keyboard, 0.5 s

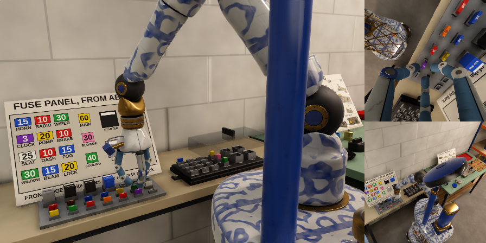R -131 319 701, 1 100 1, -47 0 88, 25, tips 0 -20 146, 18 10 146, -18 10 146. Base. Camera 376, -1 22 97, 100 3 0

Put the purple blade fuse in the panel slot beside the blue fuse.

> a1 f21 e1 x11 thumb 0 6 0 index -6 -3 0 middle 6 -3 0
